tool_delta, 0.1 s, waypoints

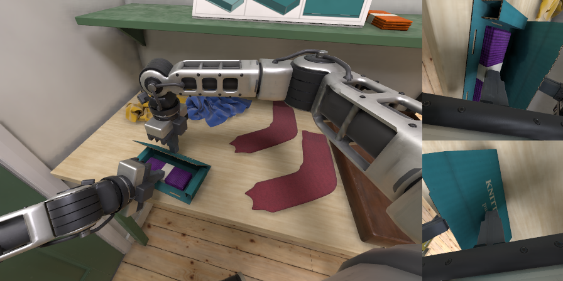R -106 365 341, 0 100 0, 42 0 91, 0. L -140 394 271, 34 60 72, 26 -80 54, 0. Base. Head -18 45. Camera 429, 0 70 71, 100 0 0

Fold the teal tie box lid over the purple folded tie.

R500536545500500500500 L500494503503500499500 B500500500 E496498
